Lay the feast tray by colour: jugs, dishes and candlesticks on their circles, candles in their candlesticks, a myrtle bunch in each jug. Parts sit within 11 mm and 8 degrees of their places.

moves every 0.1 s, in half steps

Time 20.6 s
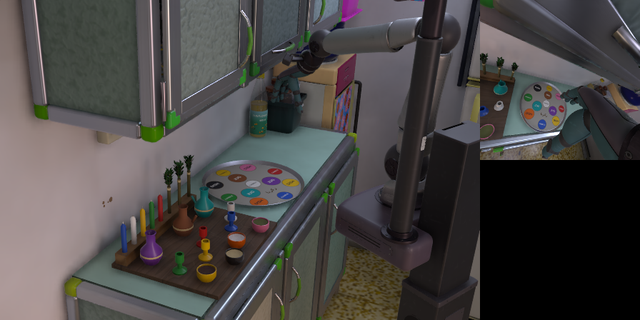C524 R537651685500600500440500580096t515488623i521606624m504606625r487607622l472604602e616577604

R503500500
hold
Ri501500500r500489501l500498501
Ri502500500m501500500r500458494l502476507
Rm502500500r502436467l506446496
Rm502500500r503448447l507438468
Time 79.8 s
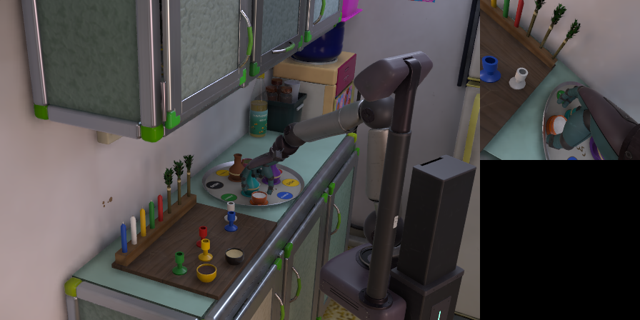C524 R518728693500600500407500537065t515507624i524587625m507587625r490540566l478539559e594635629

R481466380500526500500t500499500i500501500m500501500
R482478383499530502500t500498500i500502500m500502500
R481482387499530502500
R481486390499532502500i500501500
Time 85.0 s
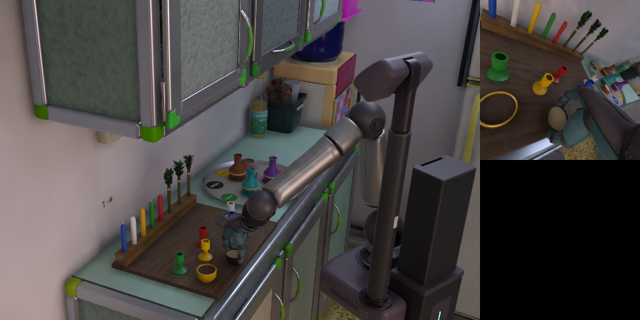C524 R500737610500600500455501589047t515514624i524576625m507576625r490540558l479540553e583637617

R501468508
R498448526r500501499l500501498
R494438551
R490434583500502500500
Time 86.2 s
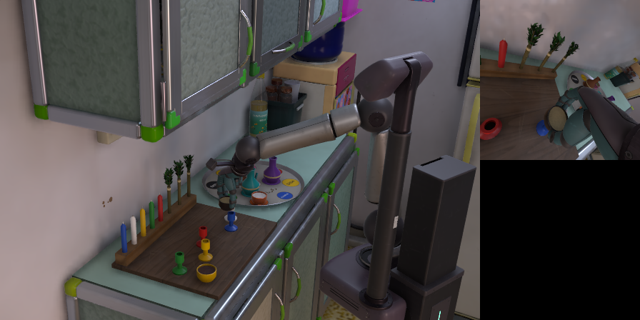C524 R493719658501600499461501592047t515514624i524576625m507576625r490542556l478541551e590635624

R481500637502508501500
R484506636
R482510635502508501500
R483518633502506501500
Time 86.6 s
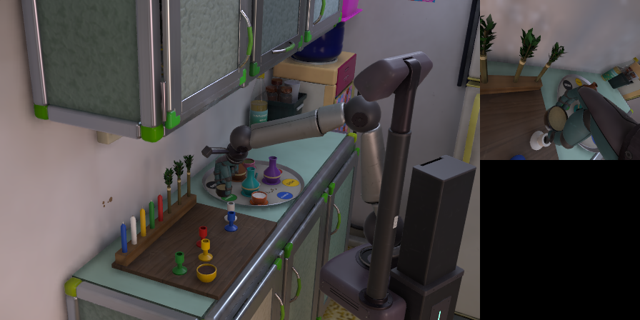C524 R490720681501600500464501593047t515514624i524576625m507576625r490542556l478541551e583637629

R482524632502506501500
R483530631502506501500
R483534631500506503500
R482536629499506502500
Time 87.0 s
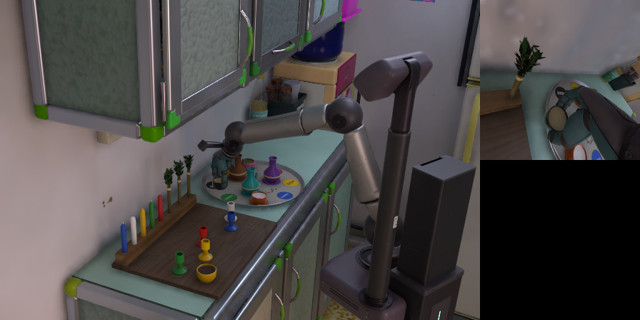C524 R487725703500600500467500594047t515514624i524576625m507576625r490542556l478541551e573642637

R480538628500506500500
R479538623502506501500
R481536614
R485532599502504501500
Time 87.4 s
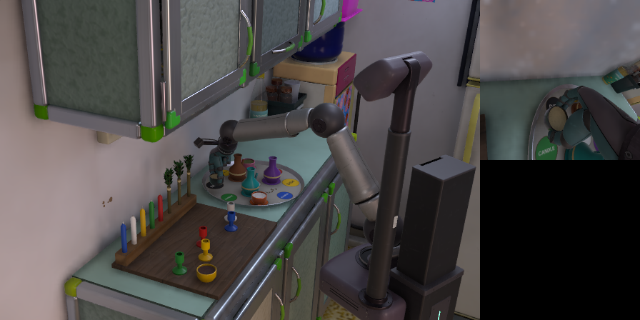C524 R483732724500600500470501595047t515514624i524576625m507576625r490542556l478541551e563650648

R488526581
R493520558
R496514538
R499508522
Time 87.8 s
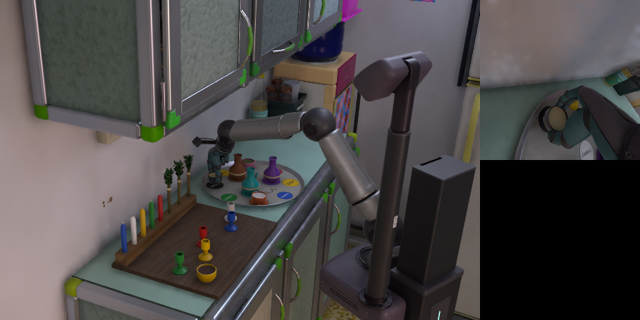C524 R481736733501600500471500596047t515514624i524576625m507576625r490542556l478541551e559656655

R500504513
hold
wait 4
R503500500
R503508500
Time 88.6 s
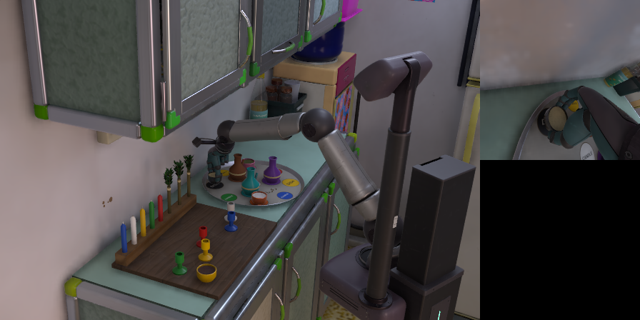C524 R481736735500600500471500596047t515514624i524576625m507576625r490542556l478541551e558657656

R503514500
R503520500
R503516500t500508499i500496499m500496499r500501500
R503512500t500501500i500499500m500499500r500501500
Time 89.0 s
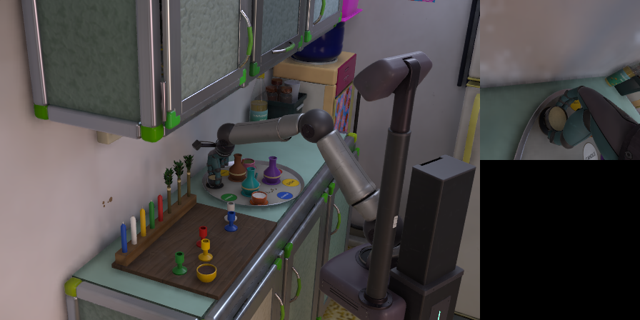C524 R481739735500600500471500596048t515514624i524576625m507576625r490542556l478541551e557658656

Rt500498500i500502500m500502500r500499500
Rt500497500i500504500m500504500r500499500
Rt500493500i500509500m500510500r500499501l500499501
Rt500493500i500509500m500510500r500499504
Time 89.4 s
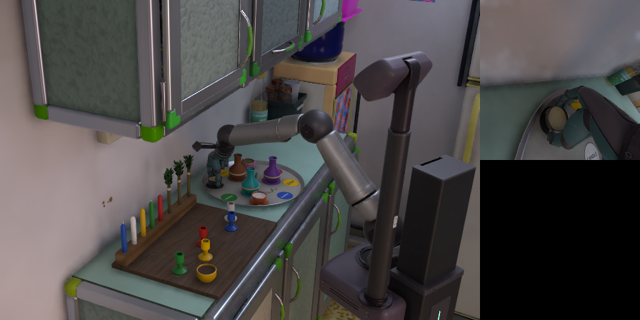C524 R481740735500600500471500596056t515510624i524581625m507580625r490541556l478541551e557658657

Rt500496500i500506500m500506500l501498505
Rt501500500r500499507l501499504
Rt500501500
R501488498t500501500r500500504l500500505
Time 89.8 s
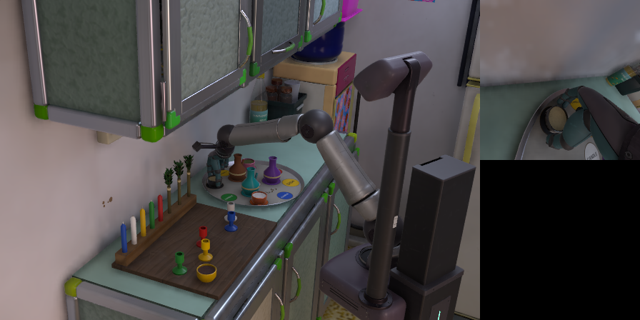C524 R481740735500600500471500596065t515506624i524586625m507587625r490540563l479540555e557658657

R501474498r500500502
R502454484r500500502
R503440467
R504436432
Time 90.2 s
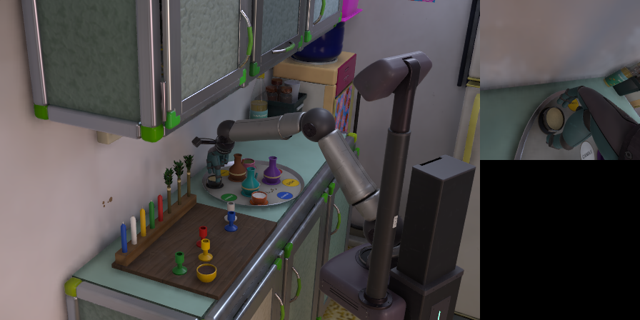C524 R481734733500600500471500596065t515507624i524586625m507587625r490540566l478539559e559656655

R504442402
R505454378500502500500
R506466364t500498500i500502500m500502500
R507478359500504500500
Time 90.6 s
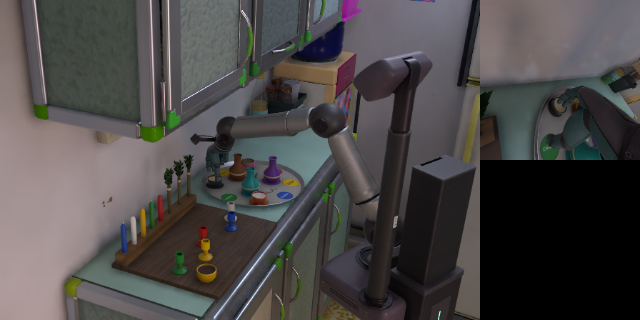C524 R481726715500600500472500596065t515506624i524587625m507587625r490540566l478539560e564648643

R507486356
R507490356
R505494358498502499500
R505494355
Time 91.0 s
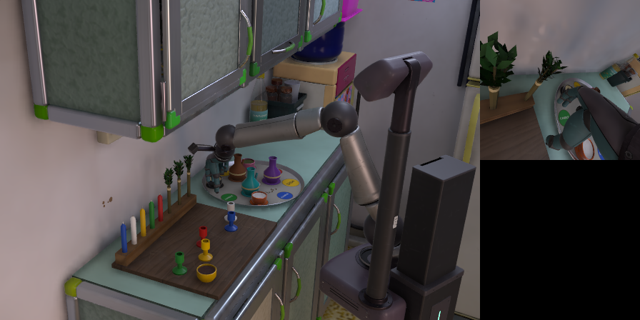C524 R482724690500600500473500596068t515505624i524588625m507588625r490540566l478539560e569643632

R504494357500504500500
R505494355
R507492356500504500500
R505488355
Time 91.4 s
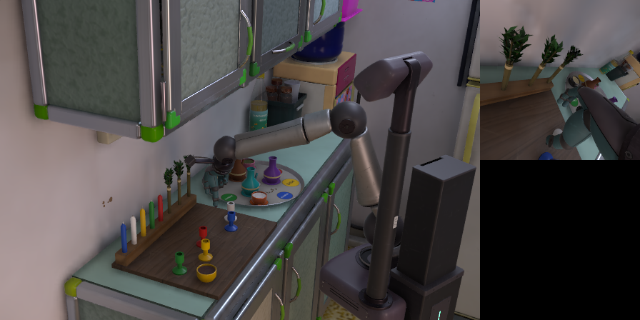C524 R482723666500600501475499597068t515505624i524588625m507588625r490540566l478539560e574640624

R505486358498502499500
R504482357498502499500
R505480358498504499500
R507480356
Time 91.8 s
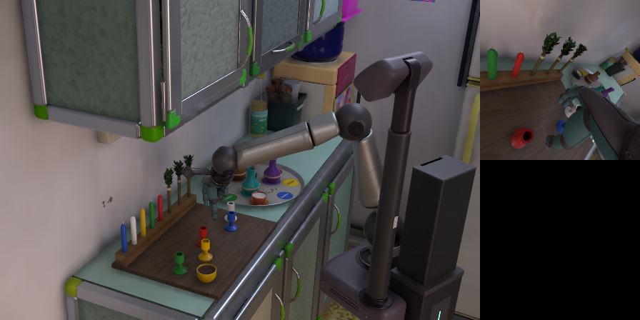C524 R482721642500600500476500597068t515505624i524588625m507588625r490540566l478539560e575640619

R507482356
R507488356500502500500
R505496358
R504512360500502500500
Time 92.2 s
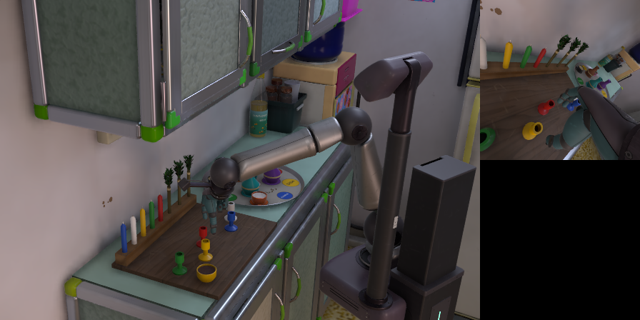C524 R483719618500600500478500598068t515505624i524588625m507588625r490540566l478539560e574641613

R502528363
R500540379500502500500
R499546396
R498542423499502502500
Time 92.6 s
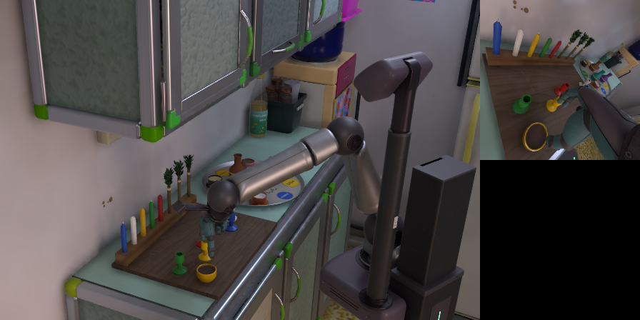C524 R482724597500600501479499598068t515505624i524588625m507588625r490540566l478539560e567645605

R499536446
R500524467
R501516483
hold
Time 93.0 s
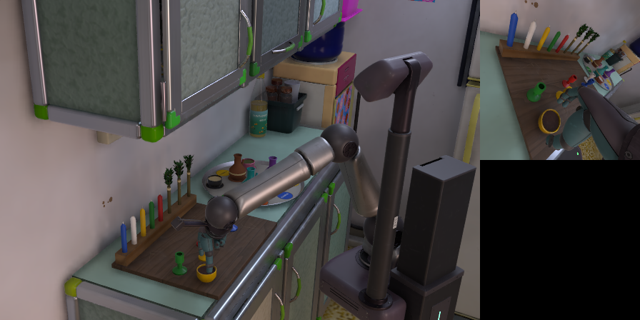C524 R482730589500600500480500598068t515505624i524588625m507588625r490540566l478539560e564648601

R501502498
hold
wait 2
R502502501
R503512502498500499500
